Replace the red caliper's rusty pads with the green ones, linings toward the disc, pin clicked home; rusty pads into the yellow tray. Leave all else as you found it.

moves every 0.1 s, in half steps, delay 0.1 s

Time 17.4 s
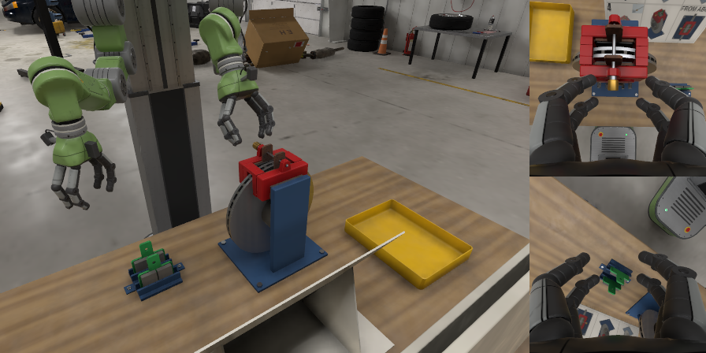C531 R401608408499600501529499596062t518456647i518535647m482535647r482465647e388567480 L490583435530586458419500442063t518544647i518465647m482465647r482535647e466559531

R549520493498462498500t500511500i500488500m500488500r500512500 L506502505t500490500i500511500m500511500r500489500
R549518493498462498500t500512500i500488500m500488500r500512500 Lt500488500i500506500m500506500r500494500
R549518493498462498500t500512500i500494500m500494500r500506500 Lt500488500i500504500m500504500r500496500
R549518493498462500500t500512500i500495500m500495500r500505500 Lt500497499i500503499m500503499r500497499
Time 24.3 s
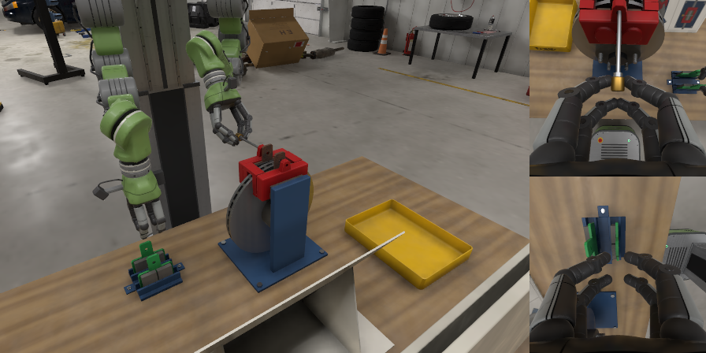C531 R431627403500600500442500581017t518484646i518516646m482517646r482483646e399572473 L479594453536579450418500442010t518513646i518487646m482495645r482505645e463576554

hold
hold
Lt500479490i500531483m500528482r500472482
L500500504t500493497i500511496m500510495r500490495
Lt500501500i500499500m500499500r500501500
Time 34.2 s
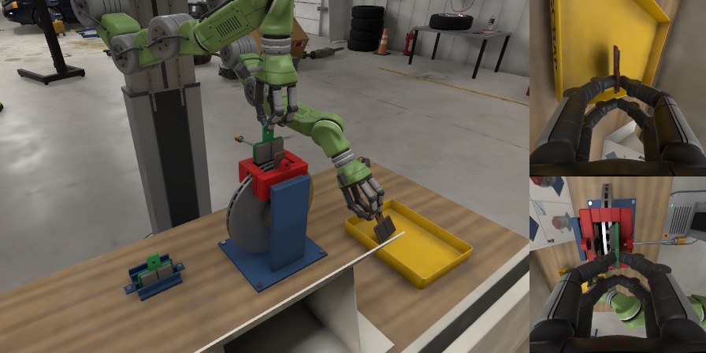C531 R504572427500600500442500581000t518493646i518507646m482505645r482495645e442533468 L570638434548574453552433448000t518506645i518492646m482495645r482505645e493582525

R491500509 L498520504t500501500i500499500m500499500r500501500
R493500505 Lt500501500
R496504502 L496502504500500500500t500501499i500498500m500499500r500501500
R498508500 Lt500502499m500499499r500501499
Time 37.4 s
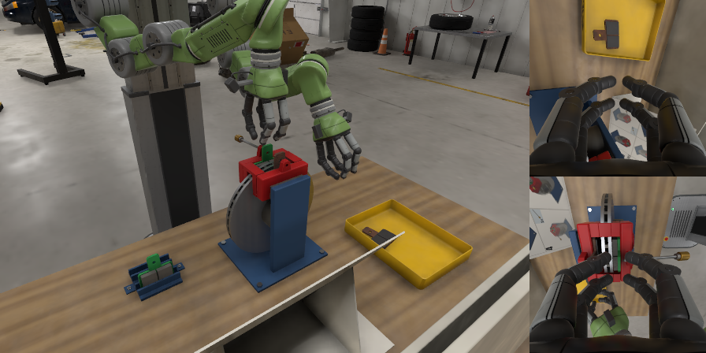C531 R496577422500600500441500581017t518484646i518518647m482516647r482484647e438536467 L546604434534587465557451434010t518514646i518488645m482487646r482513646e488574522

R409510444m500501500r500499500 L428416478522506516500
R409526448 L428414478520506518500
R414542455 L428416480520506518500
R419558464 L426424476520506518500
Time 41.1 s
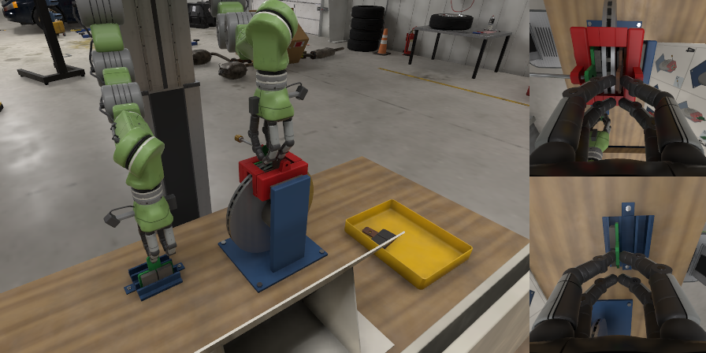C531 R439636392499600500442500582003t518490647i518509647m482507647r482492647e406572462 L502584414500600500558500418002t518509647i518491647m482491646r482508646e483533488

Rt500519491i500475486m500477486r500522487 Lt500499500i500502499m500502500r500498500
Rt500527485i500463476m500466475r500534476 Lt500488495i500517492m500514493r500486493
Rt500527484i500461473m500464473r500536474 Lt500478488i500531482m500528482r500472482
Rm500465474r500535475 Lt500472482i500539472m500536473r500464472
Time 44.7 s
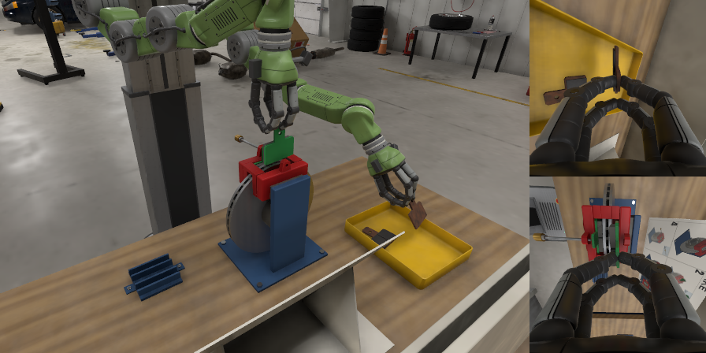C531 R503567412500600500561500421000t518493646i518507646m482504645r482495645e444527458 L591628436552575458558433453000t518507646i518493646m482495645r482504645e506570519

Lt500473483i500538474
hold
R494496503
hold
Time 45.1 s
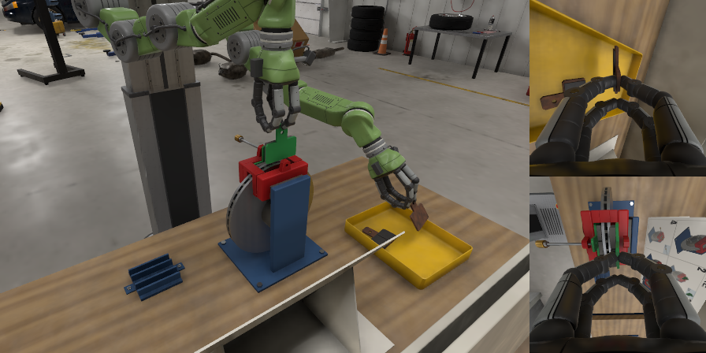C531 R503567412500600500558500419000t518493646i518507646m482504645r482495645e445526459 L592629436553573457557432454000t518507646i518493646m482495645r482504645e506571519

hold
R494496503 L496496500
R490496503 L494494497
R490496503500502500500
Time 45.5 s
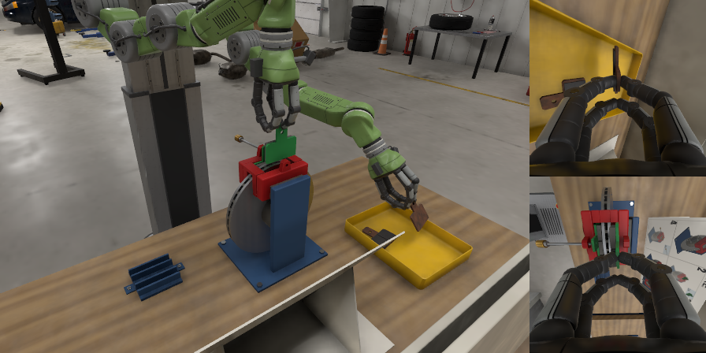C531 R503566413500600500559500419000t518493646i518507646m482504645r482495645e445526459 L592629435553573457557432454000t518507646i518493646m482495645r482504645e506571519

L494494501
hold
hold
R493504505 L498506504
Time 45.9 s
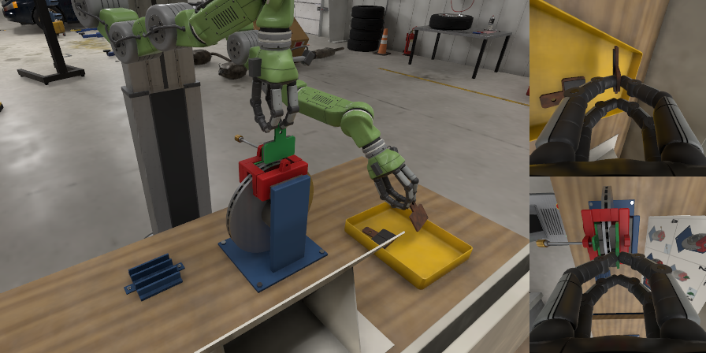C531 R503566413500600500558500418000t518493646i518507646m482504645r482495645e444526459 L591629435553573457557432454000t518507646i518493646m482495645r482504645e506571519

R491512507500498500500 L498518504
R491516505 L496528504502498500500
R494514503 L496530502
R496512504 L496530502
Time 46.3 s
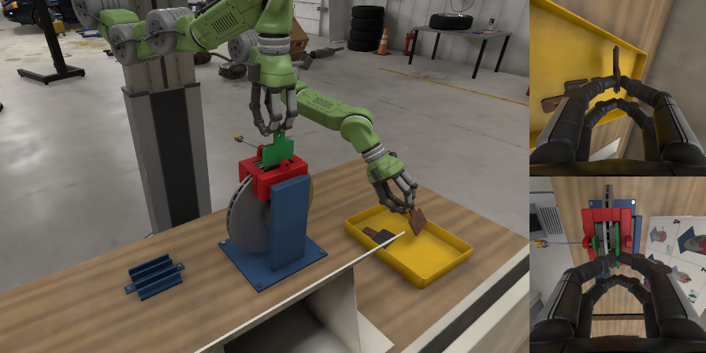C531 R502569413500600500559500419000t518493646i518507646m482504645r482495645e444529460 L592634435553574458558433454000t518507646i518493646m482495645r482504645e507571518

R496508504 L498528502500500500500t500479488i500530483m500527483r500473483
R498502500 L496524504t500492496i500511495m500510495r500490495
R498500498 L496518504t500501500i500499500m500499500r500501500
R498500498 L496508504
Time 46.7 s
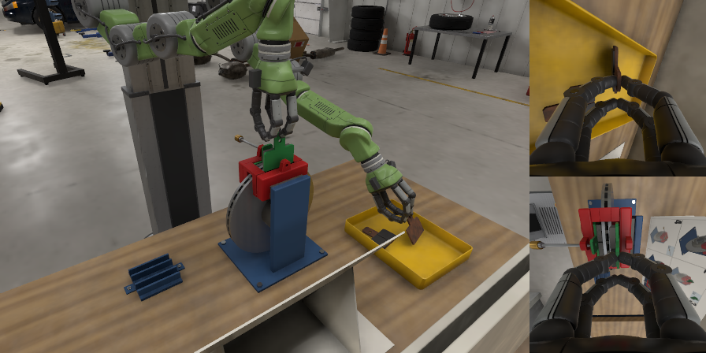C531 R503571413500600500559500419000t518493646i518507646m482504645r482495645e444531460 L592641435553574459558433454000t518509646i518493646m482494645r482505645e509569516

R496506500 Lt500501500i500498500m500499500r500501500
R494508501 Lt500501500i500498500m500499500r500501500
R493508505 Lt500505499i500495500m500495500r500506500
Lt500509499i500490500m500491500r500510500
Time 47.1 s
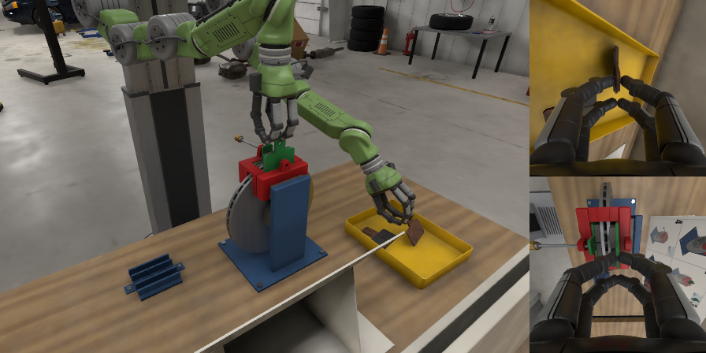C531 R503573412500600500559500419000t518493646i518507646m482504645r482495645e444531459 L592642435553574458558433454005t518510647i518489646m482492646r482507646e509568515

R496500504 Lt500507500i500489500m500491501r500510501
Lt500504501i500491500m500493501r500507501
hold
Lr500502500
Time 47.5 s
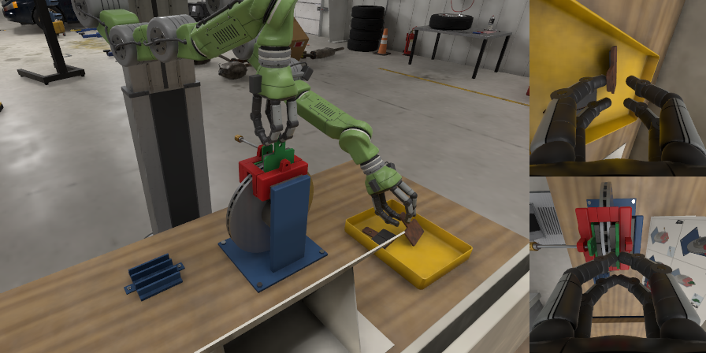C531 R503574412500600500559500419000t518493646i518507646m482504645r482495645e444532459 L592642435553574458558433454025t518518647i518477646m482483646r482517646e509568515

hold
L493496505i500502500
L493494505i500503500m500499500
Li500504500
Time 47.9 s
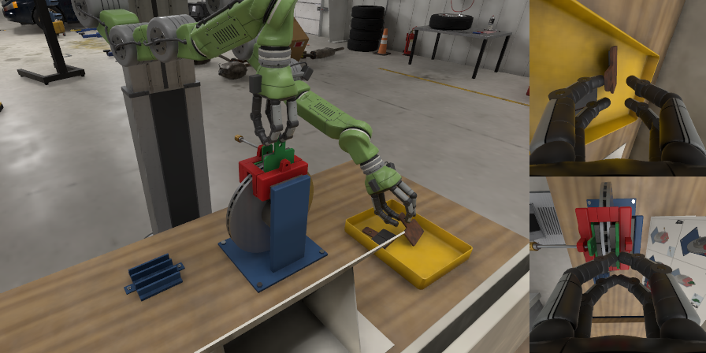C531 R503574412500600500559500419000t518493646i518507646m482504645r482495645e444532459 L592642435553574458558433454026t518519647i518476647m482482646r482519646e509568515

Li500504500
Li500504500
Li500504499
R496502504 L493492507t500501499i500502499m500499500r500501500
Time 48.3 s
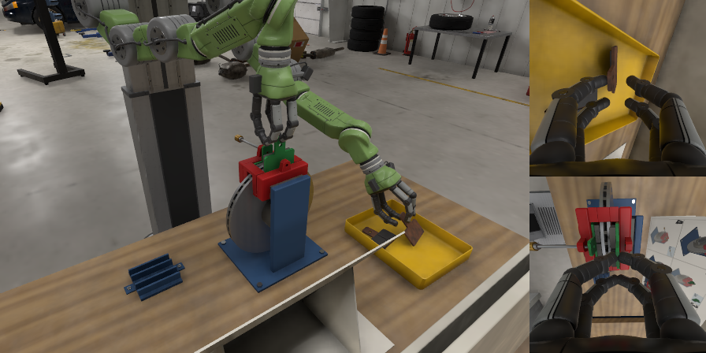C531 R503574412500600500559500419000t518493646i518507646m482504645r482495645e444532459 L592642435553574458558433454023t518519647i518480647m482481646r482519646e509569516

R496512504 L487482511t500501499
R494524503 L480470516t500501500i500501500
R494532503500502500500 L478458518
R494534503t500514493i500479489m500481489r500519489 L474446519500502498500t500502500i500498500m500498500r500502500
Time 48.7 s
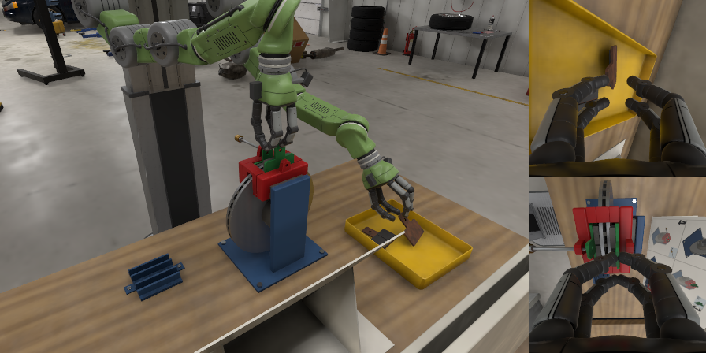C531 R503578413500600500558500419000t518493646i518507646m482504645r482495645e444535459 L589637437553574458558433454023t518520646i518481646m482480646r482520646e506573519

R496528504t500501500i500499500m500499500r500501500e500512498 L470432521500504498500t500502500e471530529
R496518504t500499500i500501500m500501500r500499500e498512498 L455430528501512492500i500497500r500502500
Rt500499500i500501500m500501500r500499500e500506498 L432440535501524486500e446546557
R493500505t500498499i500501499m500501499r500499499 L415450542502534480500
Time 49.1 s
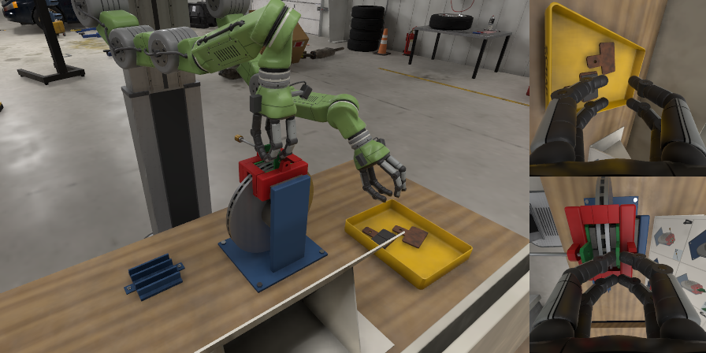C531 R503583413499600500558501418002t518491646i518510647m482507646r482493646e444539460 L581624442553572455552431450027t518521646i518479646m482478646r482522646e498580527

Rt500498499i500502499m500502499r500498499 L409460545504538476500
Rt500496499i500503499m500503499r500497499 L407458543506538477500
Rt500498500m500502500r500498500 L407460543508538477500
R498492500i500501500 L409458543508540477500
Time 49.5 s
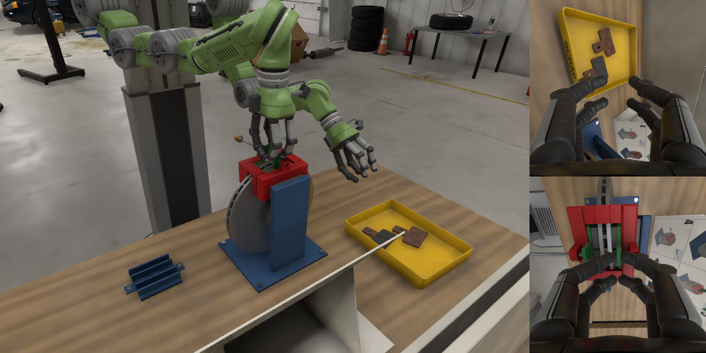C531 R502584413499600500558501418008t518488645i518512646m482509645r482491645e444539460 L562615451551565444525426437027t518522646i518478646m482478646r482522646e483590542

R498482502 L407460543510540477500
R494470501t500494501i500506501m500509501r500492501 L407458541513538475500
R486464499t500487501i500512501m500515501r500485501 L406458535513536475500
R469466491t500486500i500514500m500517501r500484501 L403458526515536473500
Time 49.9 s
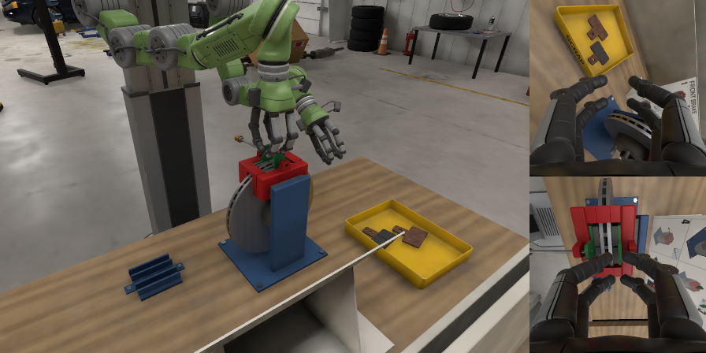C531 R502579413500600500558500418015t518484646i518516646m482513646r482486646e444537460 L543606459546562436494430428027t518522646i518478646m482478646r482522646e471592556

R446476482t500490500i500510500e468488495 L400458516517534474500e481496524
R424488474e476496496 L398456510519534474500e479492530
R411492469e446498492 L397456507519534474500e490492517
R403492464r500499500 L399456508521534476500
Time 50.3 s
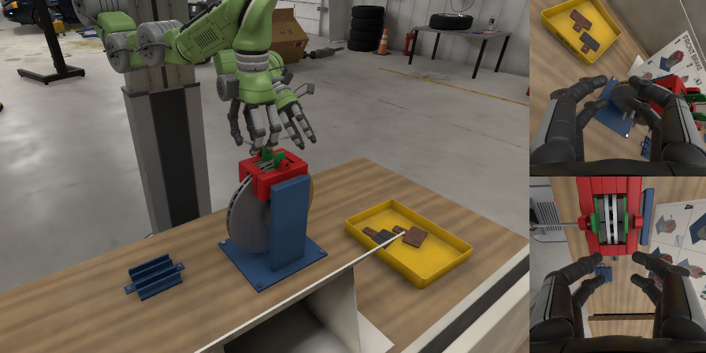C531 R490575408500600500558500418039t518472646i518527646m482527647r482473646e438535459 L522597462541562433464444426027t518522646i518478646m482478646r482522646e464592565

R401494466 L399458508525532476500
R403490466 L399456508527530477500
R405492468 L399456508528530479500
R413492469 L403464500530530479500
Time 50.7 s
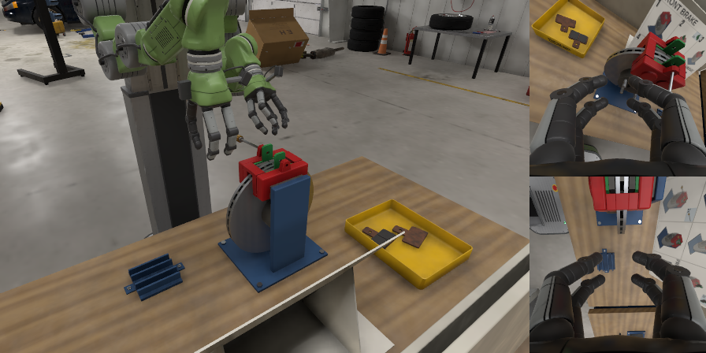C531 R470573400500600500558500418040t518472646i518528647m482528647r482472646e425536458 L501587464538567436439465428027t518522646i518478646m482478646r482522646e463589567

R426494474 L409478487530528479500
R442496480 L420494474528526481500
R459496486 L437508465526522485500
R477496494 L455516467519516488500
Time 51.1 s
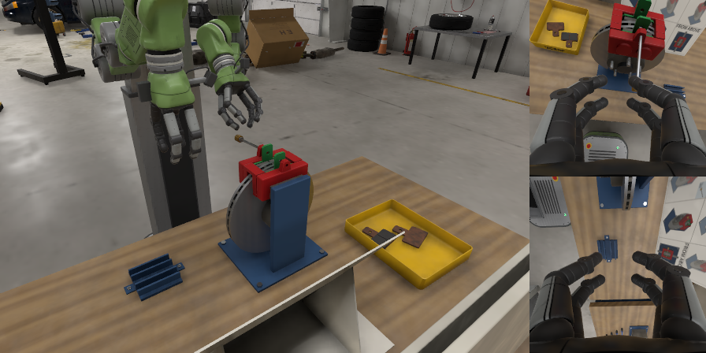C531 R456572395500600500558500418040t518472646i518528647m482528647r482472646e417535456 L483584460536574444423490437027t518522646i518478646m482478646r482522646e463583559

R490498499 L470516475513510491500
L484510484509506495500
hold
hold
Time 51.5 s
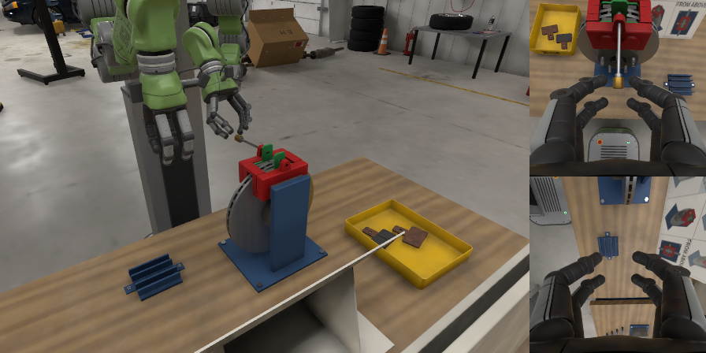C531 R454572394500600500558500418040t518472646i518528647m482528647r482472646e415535456 L478587454537577449419500442027t518522646i518478646m482478646r482522646e462581552

hold
hold
L500500502
R504498502 L502502500
L504502500
